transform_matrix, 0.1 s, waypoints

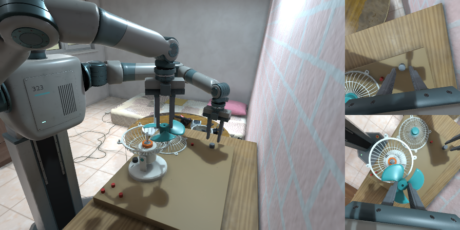R 545 143 288, 1 0 -100, 79 61 1, 35. L 625 490 85, 0 0 -100, 100 3 0, 46. Base. Camera 889 -386 611, -46 79 -41, 85 52 3
right matrix: -0.607 0.795 0.010 0.545 0.795 0.607 0.001 0.143 -0.005 0.008 -1.000 0.288; gripper: 0.035
left matrix: -0.026 1.000 -0.004 0.625 1.000 0.026 -0.001 0.490 0.000 -0.004 -1.000 0.085; gripper: 0.046
base: 0.000 0.000 0.000

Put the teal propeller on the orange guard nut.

right matrix: -0.620 0.784 0.005 0.458 0.784 0.620 -0.001 0.160 -0.004 0.003 -1.000 0.288; gripper: 0.001
left matrix: -0.018 1.000 -0.002 0.625 1.000 0.018 0.000 0.491 0.000 -0.002 -1.000 0.086
